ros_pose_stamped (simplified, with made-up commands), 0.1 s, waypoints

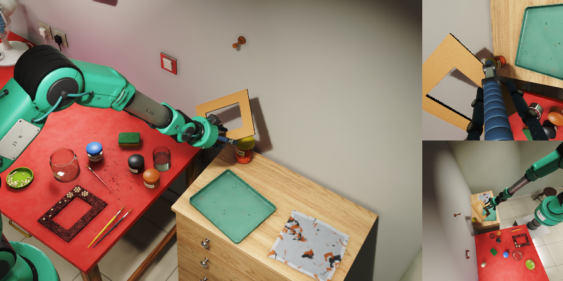R 816 -308 386, 66 -26 -71, -70 -54 -46, 55. Camera -252 -751 1660, 61 28 -74, 46 -89 3
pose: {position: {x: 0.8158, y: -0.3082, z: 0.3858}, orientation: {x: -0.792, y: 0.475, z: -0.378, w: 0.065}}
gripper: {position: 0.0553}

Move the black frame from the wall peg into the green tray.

pose: {position: {x: 0.7859, y: -0.3238, z: 0.3296}, orientation: {x: -0.762, y: 0.584, z: -0.271, w: 0.070}}
gripper: {position: 0.0456}
